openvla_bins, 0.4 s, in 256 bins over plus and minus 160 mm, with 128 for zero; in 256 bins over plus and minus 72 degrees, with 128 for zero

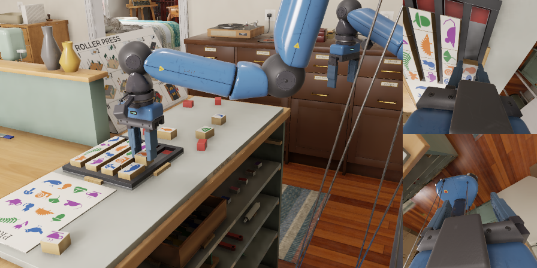R 464 -175 1348, 3 93 37, 81 -24 54, 94. L -135 44 963, 3 93 37, 88 15 -45, 33. Base. Camera 456, -3 -93 -37

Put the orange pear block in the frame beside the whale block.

128 128 128 128 128 128 255 126 139 128 128 128 128 65 128 128 128
